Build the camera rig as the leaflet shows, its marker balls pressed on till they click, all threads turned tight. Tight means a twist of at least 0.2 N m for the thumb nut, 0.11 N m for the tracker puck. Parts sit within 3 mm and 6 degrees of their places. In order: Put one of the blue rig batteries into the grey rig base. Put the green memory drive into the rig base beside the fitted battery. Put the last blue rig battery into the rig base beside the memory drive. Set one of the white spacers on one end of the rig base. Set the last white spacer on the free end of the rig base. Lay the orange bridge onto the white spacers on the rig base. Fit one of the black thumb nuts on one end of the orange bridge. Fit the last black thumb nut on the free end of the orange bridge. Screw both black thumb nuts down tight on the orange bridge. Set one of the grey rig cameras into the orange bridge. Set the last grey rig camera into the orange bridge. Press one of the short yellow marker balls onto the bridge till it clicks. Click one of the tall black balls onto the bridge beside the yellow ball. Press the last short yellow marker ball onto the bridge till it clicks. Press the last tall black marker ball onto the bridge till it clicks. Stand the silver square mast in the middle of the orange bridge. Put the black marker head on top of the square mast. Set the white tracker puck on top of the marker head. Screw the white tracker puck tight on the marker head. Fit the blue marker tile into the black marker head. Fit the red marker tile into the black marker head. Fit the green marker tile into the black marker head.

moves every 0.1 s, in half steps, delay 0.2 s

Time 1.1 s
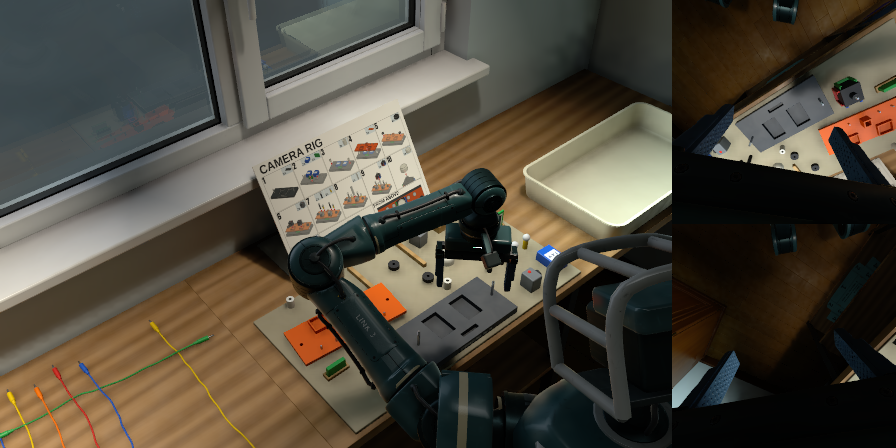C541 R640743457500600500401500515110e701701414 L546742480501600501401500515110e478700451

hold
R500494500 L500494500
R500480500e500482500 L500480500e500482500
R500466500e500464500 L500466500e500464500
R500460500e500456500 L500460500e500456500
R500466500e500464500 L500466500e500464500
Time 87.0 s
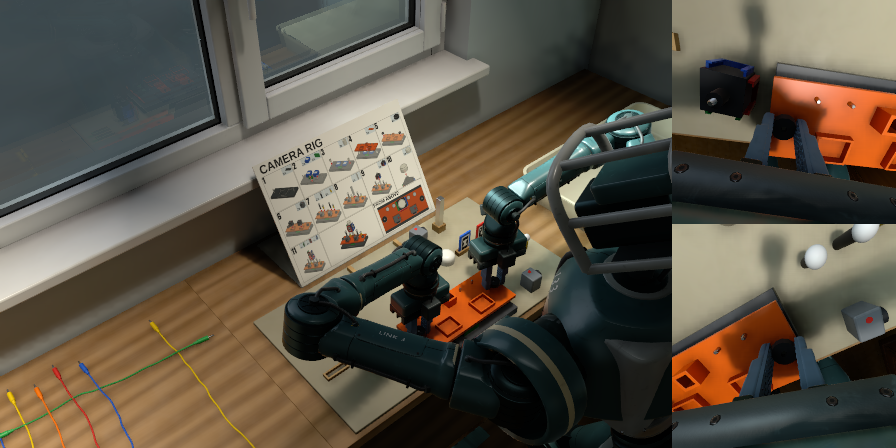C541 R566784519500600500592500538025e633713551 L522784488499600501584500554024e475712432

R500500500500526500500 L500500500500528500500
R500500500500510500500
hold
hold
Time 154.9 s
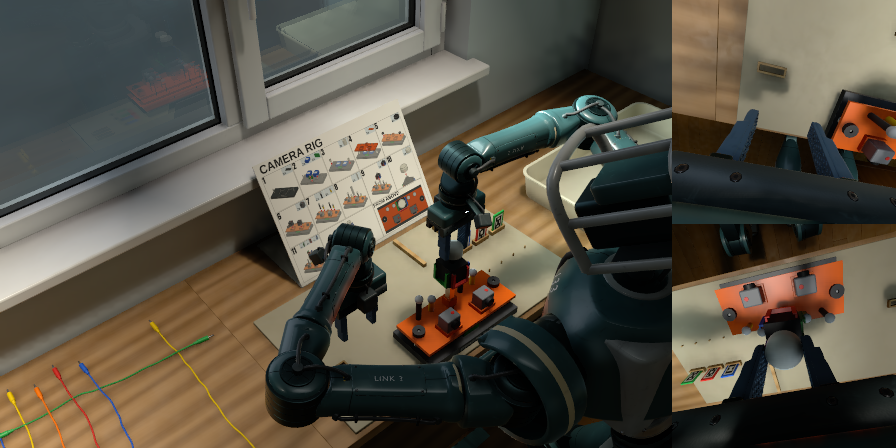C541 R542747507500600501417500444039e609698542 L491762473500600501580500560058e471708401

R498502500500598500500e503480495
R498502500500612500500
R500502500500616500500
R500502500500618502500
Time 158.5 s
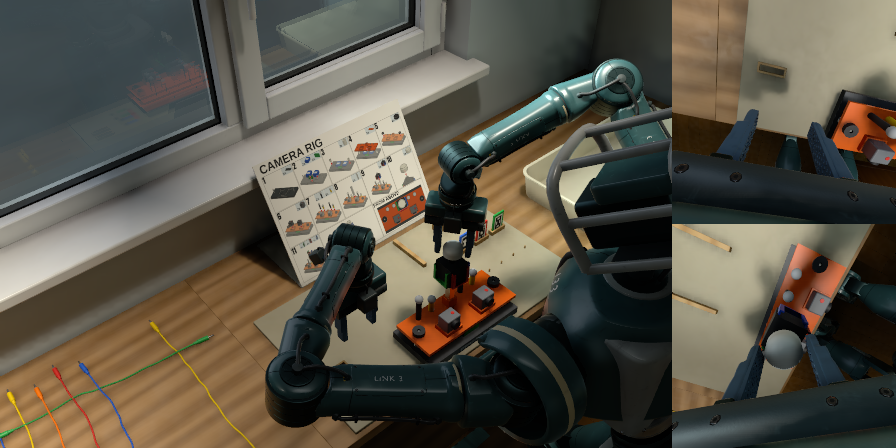C541 R542748508500600501596500472049e610671528 L491762473500600501580500560058e471708401

R500502500500390500500
R500500502500384500500
R500500502500384500500
R500502500500384500500
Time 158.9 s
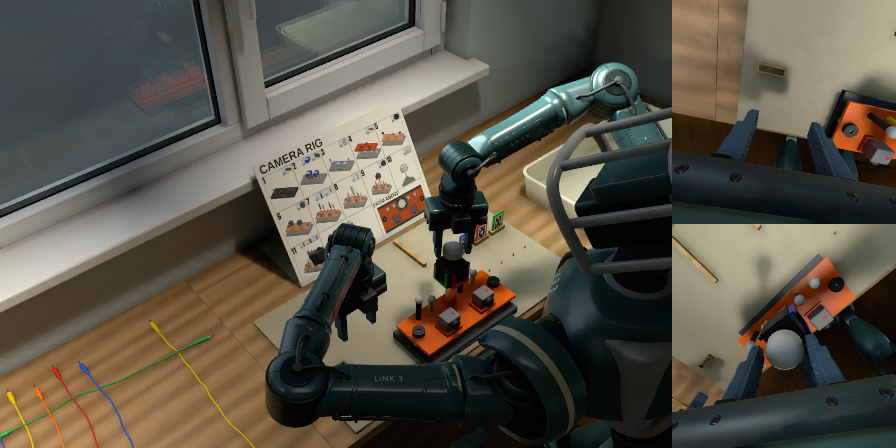C541 R541748507500600500594500534049e611678534 L491762473500600501580500560058e471708401

R500500500500384500500e499526514
R500500500502384500500
R500500500502384500500
R500502500500382500500
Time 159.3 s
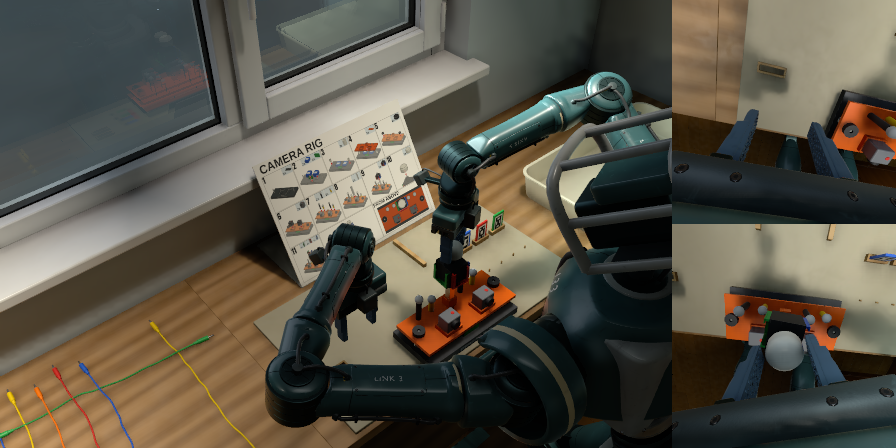C541 R541748508500600500535500594049e610684537 L491762473500600501580500560058e471708401

R500500500500382500500
R500500500500386500500e498518508
R500500500500386500500
R500500500500384500500 L500500500
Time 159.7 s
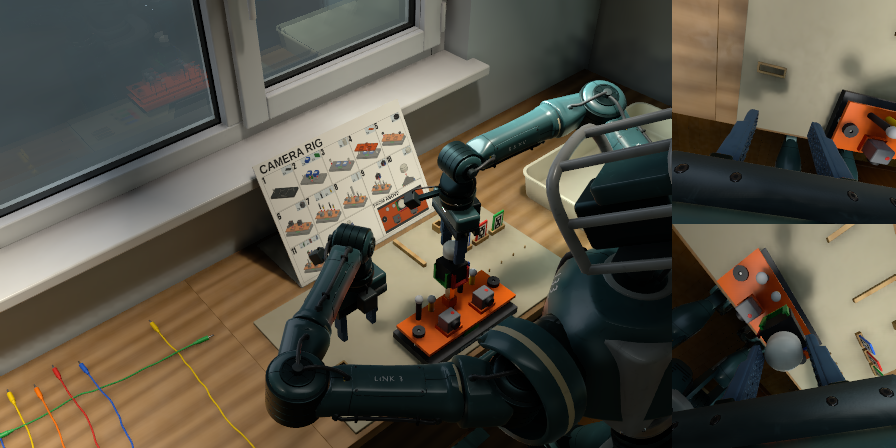C541 R541748508500600500450500586049e610690539 L491762473500600501580500560058e471708401

R500502500500382500500
R500502500500384500500
R500500500500382500500
R500500500500384500500e497514504
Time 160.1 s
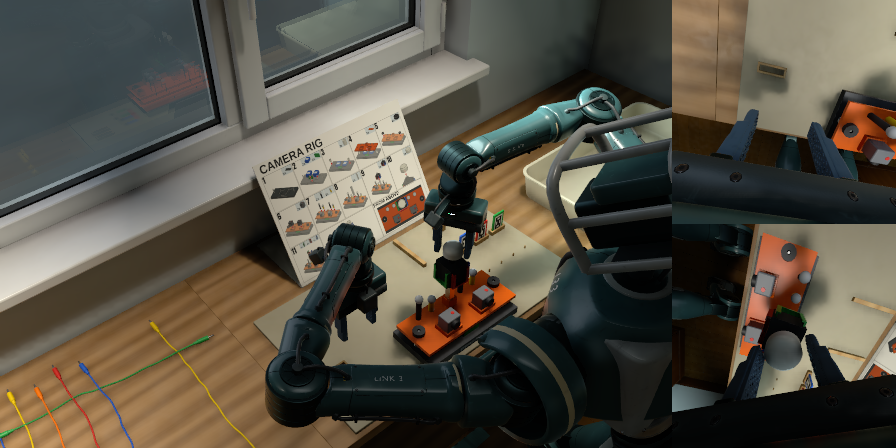C541 R541748508500600500402500517049e609695541 L491762473500600501580500560058e471708401

R500500500500384500500
R502500500500384500500
R500500500500384500500
R500502500500384500500
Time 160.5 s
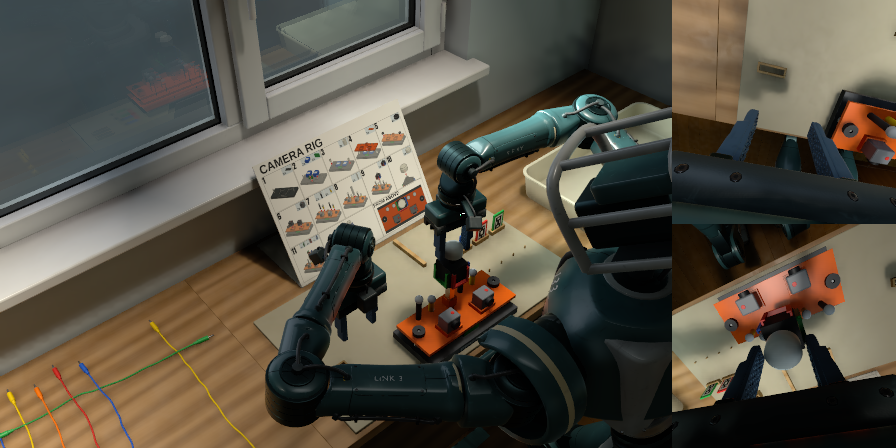C541 R541748508500600500423500436049e608699542 L491762473499600501580500560058e471708401

R500500498500384500500
R502500500500386500480e500510502
R500500500500422500500
R500500500500468500500
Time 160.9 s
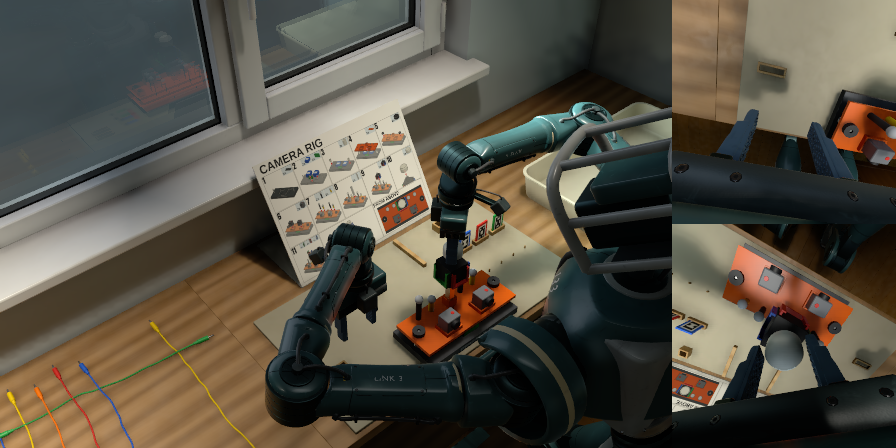C541 R542748507500600500499500400049e608703543 L491762473500600501580500560058e471708401

hold
R500500500500504500500
R500500500500540500500
R500500500500586500500
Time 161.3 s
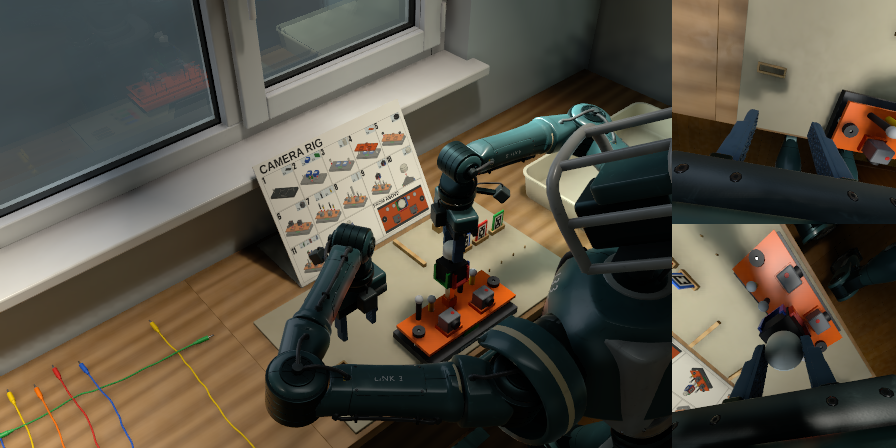C541 R542748507500600500523500403038e607703543 L491762473500600501580500560058e471708401

R500500500500610500500
R500500500500614500500
R500500500500616500500e505478497
R498500500500618500500
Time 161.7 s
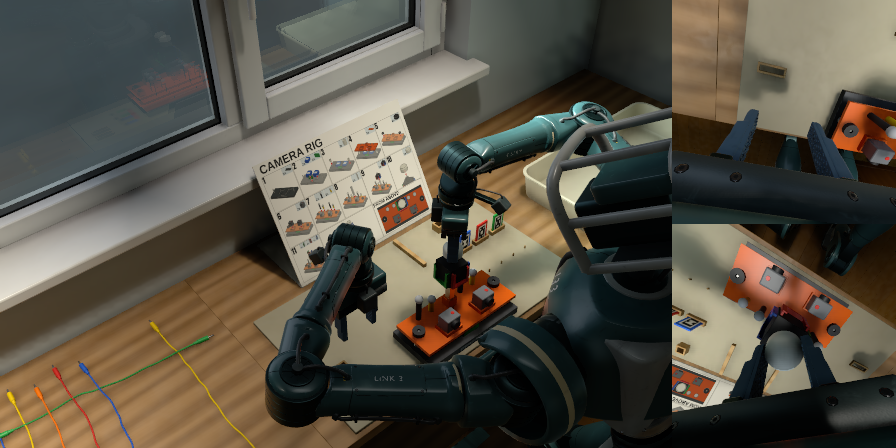C541 R542748507500600500452500412038e608701542 L491762473500600501580500560058e471708401

R498500500500618500500
R500500500500616500500
R500500500500616500500e505478495
R500500500500616500500
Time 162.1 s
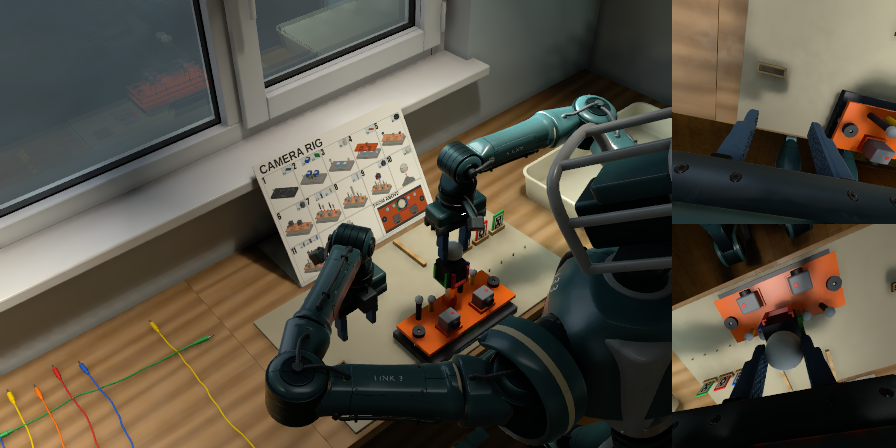C541 R541748507500600500404500471038e609697542 L491762473499600501580500560058e471708402

R498500500500616500500
R498500500500616500500
R500500500500616500500e504472491
R500500500500614502500
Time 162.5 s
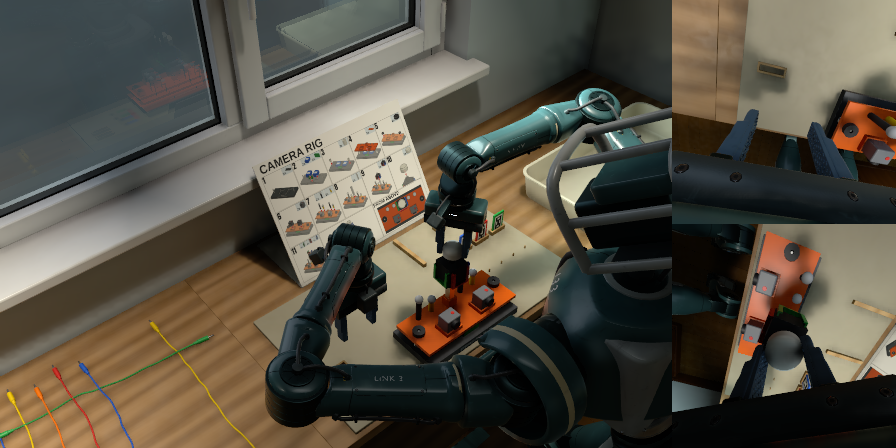C541 R541748507500600500422500563038e609692540 L491762473500600501580500560058e471708401

R500500500500592502500
R500500500500562500500
R498500500500544500500
R500500500500538500500
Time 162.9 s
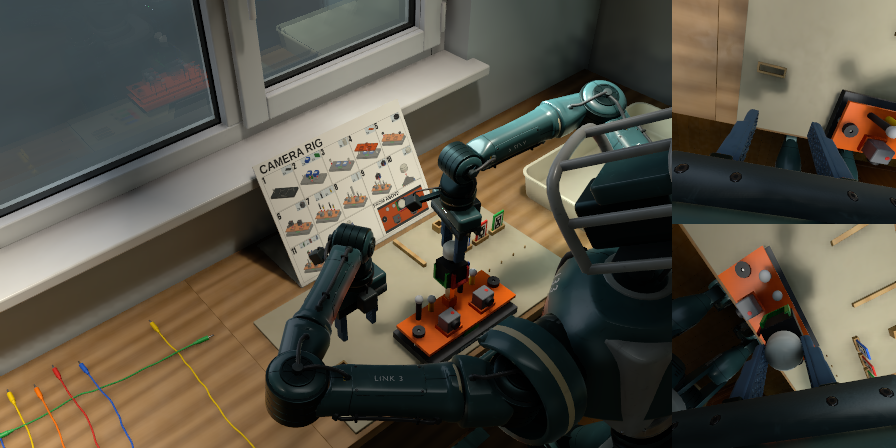C541 R542748508500600500474500597038e610688539 L491762473500600501580500560058e471708401

R500500500500538500500
R500500500500540500500
R500500500500564500500e502482492
R500500500500594502500
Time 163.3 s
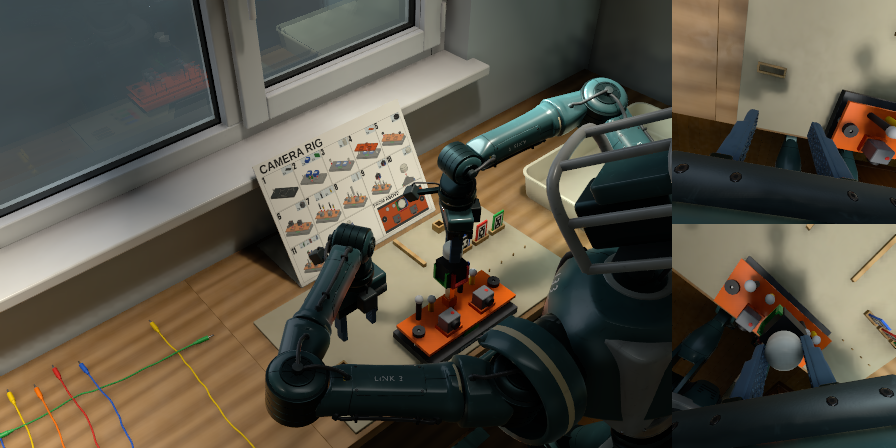C541 R541748508500600501504499600038e610686538 L491762473500600501580500560058e471708401

R500500500500612502500
R498500500498616500500e502468482
R498500500498616500500
R498500500500618500500
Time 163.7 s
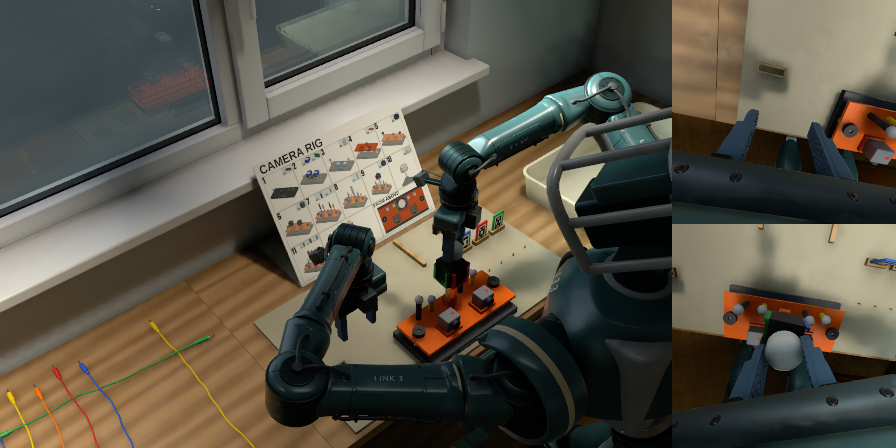C541 R542748508500600500568500574038e610680535 L491762473499600501580500560058e471708402

R500500498500616502500
R500500498500612502500
R498500500500576500500
R498500500500530500500
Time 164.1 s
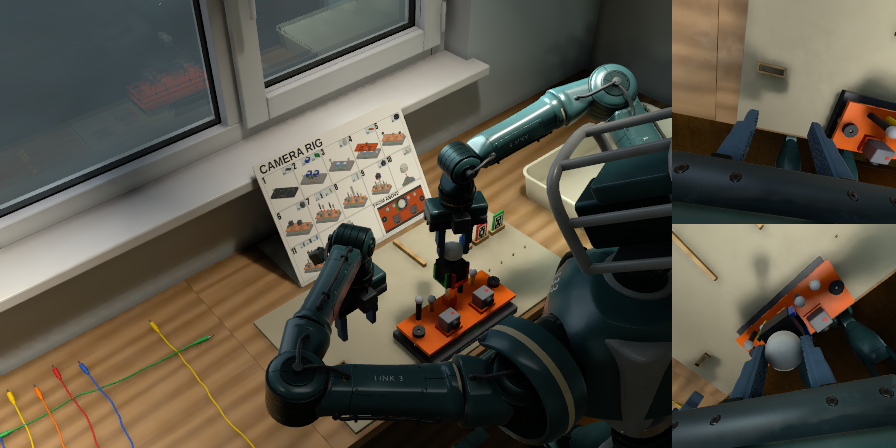C541 R542748508500600500600500495038e611674530 L491762473500600501580500560058e471708402

hold
hold
R500500500500500502511
hold
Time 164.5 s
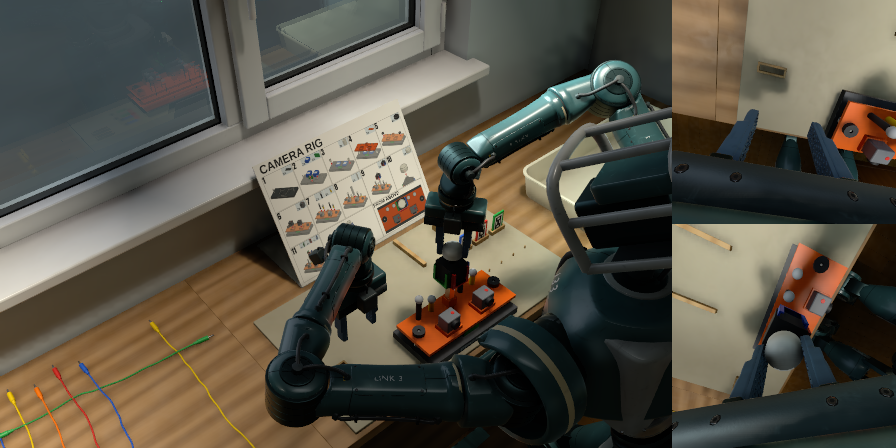C541 R542748508500600501596500472038e610673529 L491762473500600501580500560058e471708401

hold
hold
R500500500500498500500
R500500500500462500500
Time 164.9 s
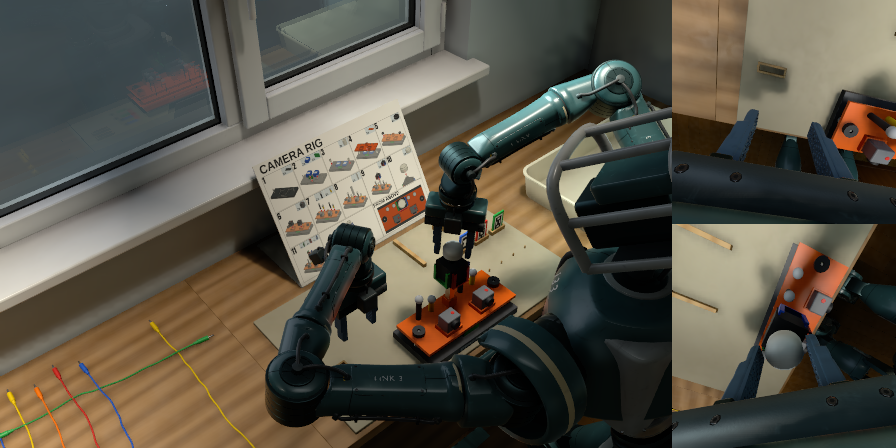C541 R542748508499600501596501472049e611673530 L491762473500600501580500560058e471708401

R500500500500414500500
R500500502500390500500e500528520
R500500502500384500500
R500500500502384500500
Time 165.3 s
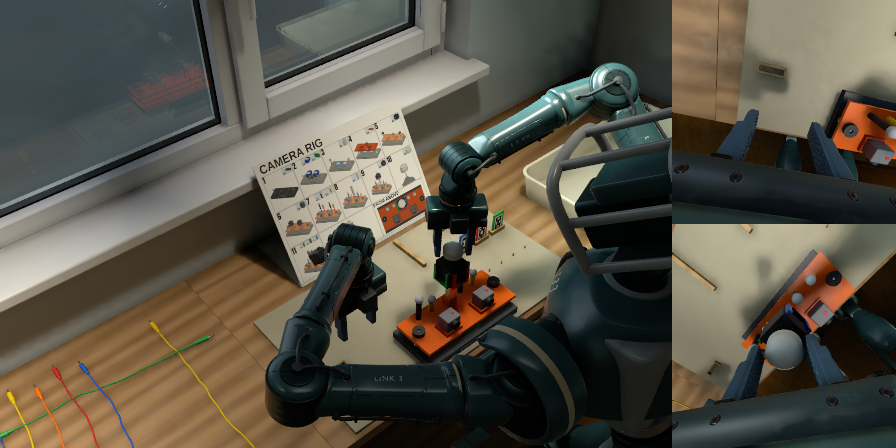C541 R542748508499600500597500524049e611677533 L491762473500600501580500560058e471708401

R500500500502384500500
R500500500500382500500
R500502500500384500500
R500502500500384500500e498524510
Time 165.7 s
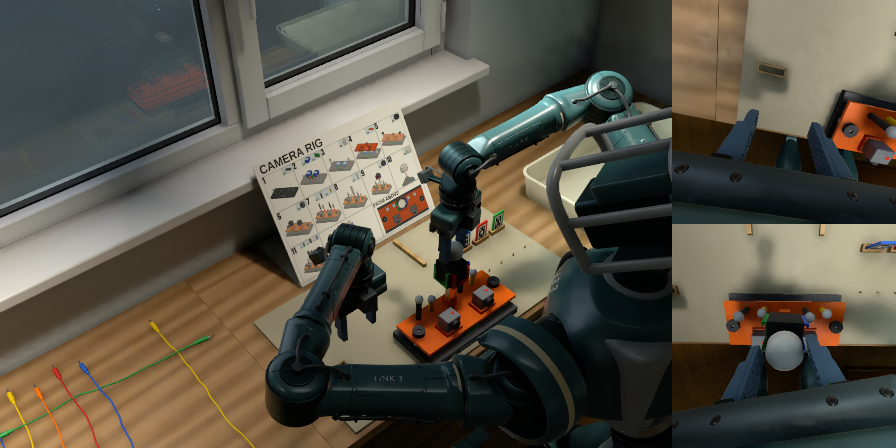C541 R541748508500600500544500590049e610684537 L491762473500600501580500560058e471708401

R500500500500382500500
R500500500500384500500
R500500500502384500500
R500500500502384500500
